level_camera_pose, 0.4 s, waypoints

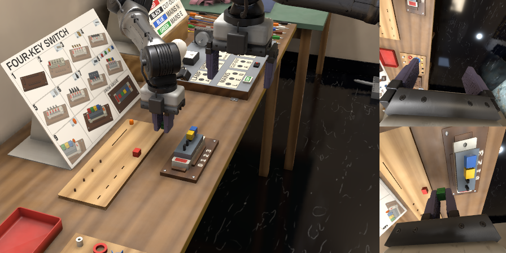R -63 627 1017, 0 100 0, 94 0 -35, 15. L 93 387 803, 0 100 0, 94 0 -34, 94. Base. Camera 1528, 0 53 85, 100 0 0
R484657504500600500594500465015 L523597451500600500594500466094 B500500500

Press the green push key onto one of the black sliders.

R496659499500600500594500465000
